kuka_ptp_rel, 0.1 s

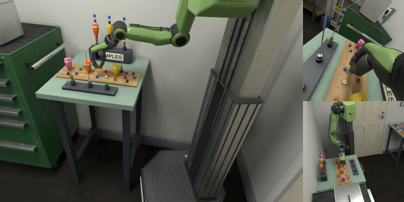R joints -4 17 103 -63 32, 476 -285 70, 6 2 -100, 91 -41 5, 7, tips 15 36 124, 24 58 126, 6 59 125, -10 41 61. Torso joints 852. Base. Camera 360 676 548, -14 -80 -59, -99 13 7

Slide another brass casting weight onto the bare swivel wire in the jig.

PTP_REL {A1 1.50, A2 -1.37, A3 2.89, A4 -4.19, A5 -2.02}
GRIP(0.0)
